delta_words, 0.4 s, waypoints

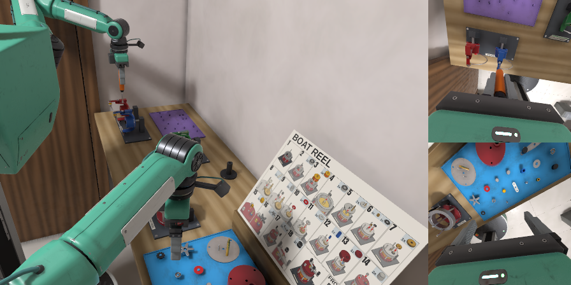R -42 537 506, 0 100 0, 6 0 -100, 110. L -354 472 1275, 0 100 0, 41 0 -91, 19. Base. Camera 1536, 4 50 86, 100 -8 0

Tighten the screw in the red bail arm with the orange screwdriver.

R right 0 tipaway 0 L left 12 down 5 away 23 ccw 16 close 19 B500500500
